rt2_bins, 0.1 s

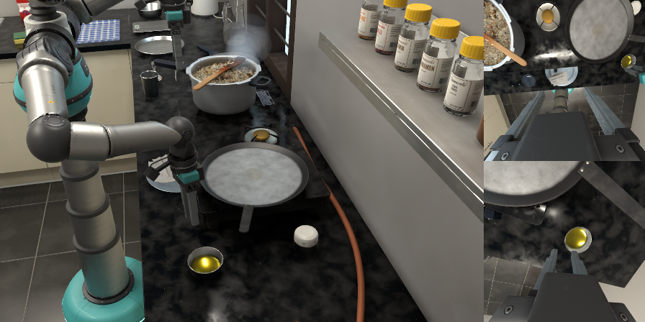R 311 -403 1036, 4 -14 -99, 28 -95 14, 28. L 333 -62 1306, 0 0 -100, 0 -100 0, 80. Camera 256 -1272 1807, 17 80 -57, 98 -21 -1

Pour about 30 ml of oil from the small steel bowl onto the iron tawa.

0 129 126 117 128 128 128 167 128 128 128 128 128 128 0
